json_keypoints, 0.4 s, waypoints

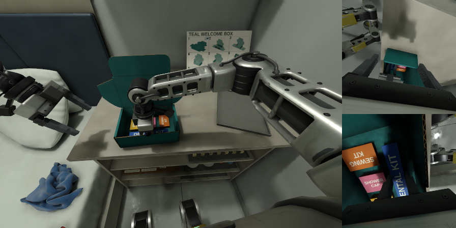R 403 15 19, 0 0 -100, -100 8 0, 30. L 427 228 133, -3 -50 -87, 100 -6 0, 100. Base. Head -11 46. Camera 119 -16 416, 68 -14 -72, -20 -98 0
{"right": {"points": [403.0, 15.8, 139.3, 427.9, 13.4, 19.3, 377.7, 17.3, 19.4]}, "left": {"points": [430.5, 288.4, 237.0, 486.9, 224.8, 133.3, 367.2, 231.9, 133.1]}, "base": [0.0, 0.0, 0.000], "head": [-0.199, 0.800]}

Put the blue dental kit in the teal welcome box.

{"right": {"points": [402.7, 15.1, 139.3, 435.3, 12.6, 19.3, 370.3, 18.1, 19.3]}, "left": {"points": [431.2, 287.9, 237.1, 487.1, 224.0, 133.1, 367.4, 232.2, 133.0]}, "base": [0.1, 0.0, -0.001], "head": [-0.184, 0.795]}
